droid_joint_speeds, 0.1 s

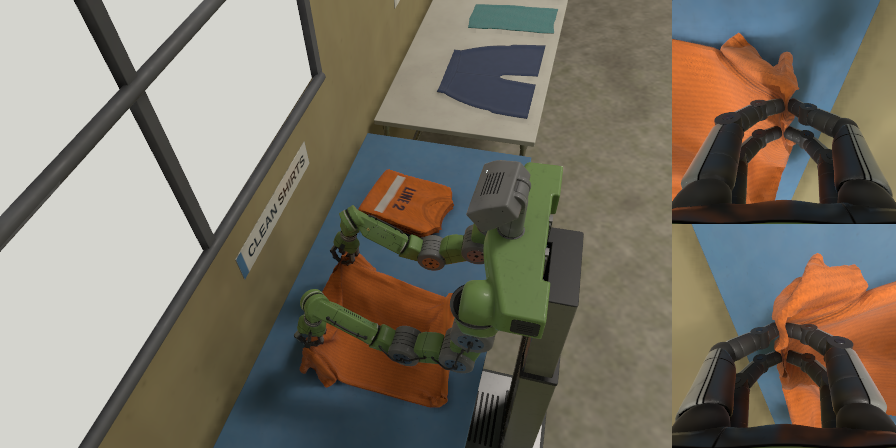R joints -2 16 33 73 128 137 -39, 619 -181 997, 25 0 -97, -95 19 -24, 0, tips 18 -10 144, 18 5 142, -18 8 143, -18 -8 143. L joints -3 13 44 61 132 130 -37, 628 175 998, 25 0 -97, 96 14 25, 0, tips 18 9 143, 18 -6 142, -18 -9 143, -18 7 143. Torso joints 773. Base. Camera 26 977 2710, 30 -58 -76, -94 -31 -13

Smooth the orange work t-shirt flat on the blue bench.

[-0.07, 0.09, -0.27, 0.09, 0.31, -0.62, 0.34, 1.00, 0.000, 0.000, 0.000, 0.000, 0.000, 0.000, 0.000, 0.000, 0.000, 0.000, 0.000, 0.000, 0.09, 0.08, -0.25, 0.10, 0.35, -0.49, 0.23, 1.00, 0.000, 0.000, 0.000, 0.000, 0.000, 0.000, 0.000, 0.000, 0.000, 0.000, 0.000, 0.000, 0.000, 0.000, 0.000, 0.00]
